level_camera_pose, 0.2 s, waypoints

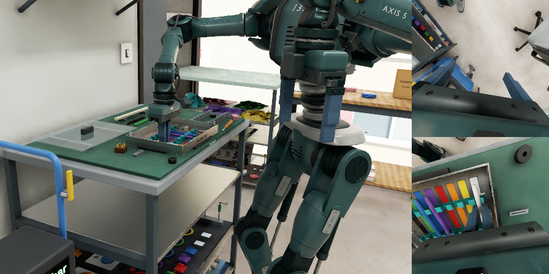R -113 374 1127, 0 100 0, -40 0 -91, 9. L 169 162 608, 0 100 0, 34 0 -94, 110. Base. Camera 1251, 1 30 95, 100 -4 0
R472593532500600500460500409009 L542540402500600500534500406110 B500500500

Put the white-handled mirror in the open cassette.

R472593532500600499459499409019
